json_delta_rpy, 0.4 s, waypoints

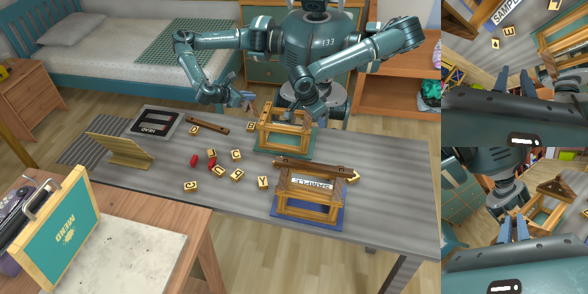R 298 -182 244, -71 54 -45, 61 79 0, 11. L 404 92 264, -26 28 -92, -73 -68 0, 25. Base. Camera 1253 183 1001, -62 -35 -70, -38 92 -12

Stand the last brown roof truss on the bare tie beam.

{"right": {"position": {"x": -21.4, "y": 37.6, "z": 18.5}, "rotation": {"roll": 8.4, "pitch": 10.0, "yaw": -23.1}, "grip": 0.00}, "left": {"position": {"x": 0.0, "y": -0.3, "z": 0.2}, "rotation": {"roll": 0.1, "pitch": -0.1, "yaw": -0.1}}, "base": {"forward": -0.1, "left": 0.0, "turn_left": 0.0}}
